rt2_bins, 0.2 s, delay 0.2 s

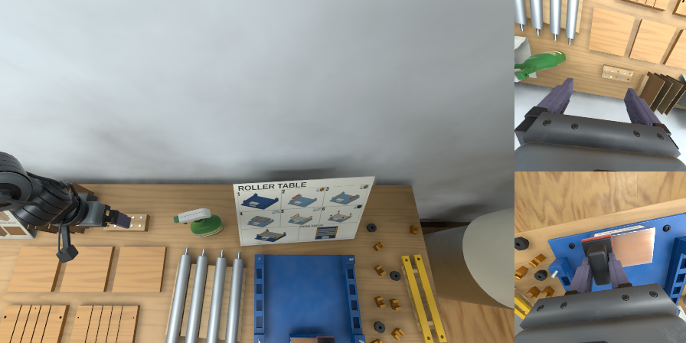R -12 -206 100, 0 0 -100, 1 100 0, 32. L 329 390 312, 0 0 -100, 0 100 0, 94. Base. Head 0 69. Camera 216 0 964, 36 0 -93, 0 -100 0

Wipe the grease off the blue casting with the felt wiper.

0 128 147 127 128 128 128 215 128 128 128 128 128 128 0 128 128 128 128 128
